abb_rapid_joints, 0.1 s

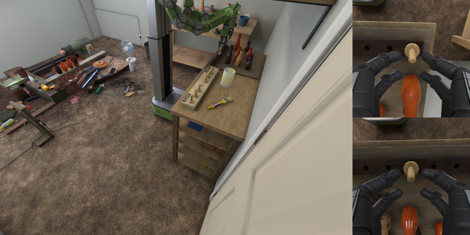R joints -51 33 21 55 126 141 86, 426 232 919, 0 0 -100, -1 100 0, 32, tips 18 -24 147, 18 24 146, -18 24 146, -18 -23 146. L joints 38 -11 75 45 126 140 -2, 424 469 921, 0 0 -100, -1 100 0, 31, tips 19 23 146, 18 -23 147, -18 -23 146, -18 23 146. Torso joints 728. Base. Camera 734 -1265 1514, -31 59 -75, 88 48 1
T_ROB_R: MoveAbsJ [-51.1,32.7,21.5,55.4,125.7,140.5,85.9], vmax, fine, tool0;
T_ROB_R: g_MoveTo 31.5;
T_ROB_R: Set_thumb [18.4,-23.6,146.6];
T_ROB_R: Set_index [18.4,23.9,146.5];
T_ROB_R: Set_middle [-18.4,23.5,146.3];
T_ROB_R: Set_ring [-18.4,-23.2,146.4];
T_ROB_L: MoveAbsJ [38.3,-10.9,75.3,44.6,126.2,139.9,-1.6], vmax, fine, tool0;
T_ROB_L: g_MoveTo 30.5;
T_ROB_L: Set_thumb [18.5,23.4,146.5];
T_ROB_L: Set_index [18.4,-23.1,146.8];
T_ROB_L: Set_middle [-18.4,-22.9,146.1];
T_ROB_L: Set_ring [-18.4,23.5,146.4];
Set_torso [727.7];
Set_base [0.0,0.0,0.0];

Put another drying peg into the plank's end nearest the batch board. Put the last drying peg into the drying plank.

T_ROB_R: MoveAbsJ [-51.1,32.8,21.1,55.4,126.0,140.1,86.3], vmax, fine, tool0;
T_ROB_R: g_MoveTo 31.8;
T_ROB_R: Set_thumb [18.1,-23.6,146.4];
T_ROB_R: Set_index [18.4,23.6,146.2];
T_ROB_R: Set_middle [-18.4,23.8,146.4];
T_ROB_R: Set_ring [-18.4,-23.0,146.5];
T_ROB_L: MoveAbsJ [38.3,-10.9,75.0,44.8,126.4,139.6,-1.4], vmax, fine, tool0;
T_ROB_L: g_MoveTo 30.8;
T_ROB_L: Set_thumb [18.5,23.9,146.4];
T_ROB_L: Set_index [18.4,-22.6,146.3];
T_ROB_L: Set_middle [-18.4,-22.4,146.2];
T_ROB_L: Set_ring [-18.4,23.1,146.5];
Set_base [-0.1,0.2,0.0];
